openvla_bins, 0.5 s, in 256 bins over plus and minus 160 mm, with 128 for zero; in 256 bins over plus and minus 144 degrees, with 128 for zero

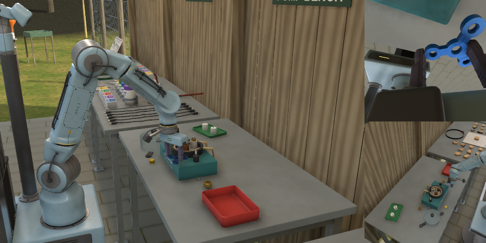R -50 121 1401, 1 95 32, 76 20 -62, 53. Base. Camera 671, -1 -95 -32

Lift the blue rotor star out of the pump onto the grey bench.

123 198 122 128 128 128 152 128 128 128
